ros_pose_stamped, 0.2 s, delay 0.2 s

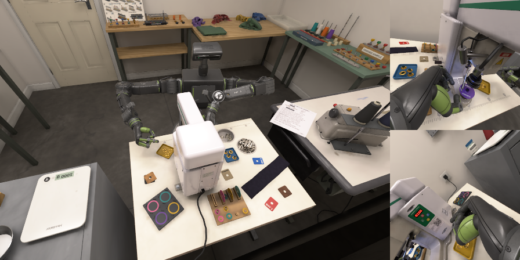R 579 -288 860, 35 92 -17, 94 -35 0, 0, tips 21 44 80, 17 48 125, 6 44 74, -10 40 66, -22 39 60. L 499 -98 831, 17 -75 -63, -98 -21 -2, 15, tips 17 -26 107, 17 -68 108, 6 -43 74, -10 -41 66, -21 -39 60. Base. Camera 1119 -178 1515, -67 9 -73, 9 100 4
right_pose: {position: {x: 0.5791, y: -0.2875, z: 0.8601}, orientation: {x: -0.629, y: -0.435, z: -0.530, w: 0.366}}
right_gripper: {position: 0.0000}
right_thumb: {thumb_x: 0.0210, thumb_y: 0.0444, thumb_z: 0.0803}
right_index: {index_x: 0.0172, index_y: 0.0479, index_z: 0.1246}
right_middle: {middle_x: 0.0060, middle_y: 0.0436, middle_z: 0.0745}
right_ring: {ring_x: -0.0101, ring_y: 0.0403, ring_z: 0.0664}
right_little: {little_x: -0.0224, little_y: 0.0386, little_z: 0.0596}
left_pose: {position: {x: 0.4986, y: -0.0984, z: 0.8313}, orientation: {x: 0.702, y: -0.570, z: 0.338, w: 0.263}}
left_gripper: {position: 0.0147}
left_thumb: {thumb_x: 0.0172, thumb_y: -0.0260, thumb_z: 0.1066}
left_index: {index_x: 0.0170, index_y: -0.0682, index_z: 0.1080}
left_middle: {middle_x: 0.0064, middle_y: -0.0432, middle_z: 0.0743}
left_ring: {ring_x: -0.0097, ring_y: -0.0405, ring_z: 0.0658}
left_little: {little_x: -0.0213, little_y: -0.0388, little_z: 0.0598}
base: {forward: 0.0000, left: 0.0000, turn_left: 0.000}

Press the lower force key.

right_pose: {position: {x: 0.5790, y: -0.2874, z: 0.8605}, orientation: {x: -0.629, y: -0.435, z: -0.530, w: 0.366}}
right_thumb: {thumb_x: 0.0205, thumb_y: 0.0443, thumb_z: 0.0804}
right_index: {index_x: 0.0174, index_y: 0.0477, index_z: 0.1242}
right_middle: {middle_x: 0.0061, middle_y: 0.0433, middle_z: 0.0753}
right_ring: {ring_x: -0.0101, ring_y: 0.0403, ring_z: 0.0663}
right_little: {little_x: -0.0224, little_y: 0.0386, little_z: 0.0595}
left_pose: {position: {x: 0.4906, y: -0.0682, z: 0.8327}, orientation: {x: 0.702, y: -0.570, z: 0.337, w: 0.263}}
left_index: {index_x: 0.0170, index_y: -0.0682, index_z: 0.1079}
left_middle: {middle_x: 0.0064, middle_y: -0.0432, middle_z: 0.0745}
left_little: {little_x: -0.0212, little_y: -0.0386, little_z: 0.0601}
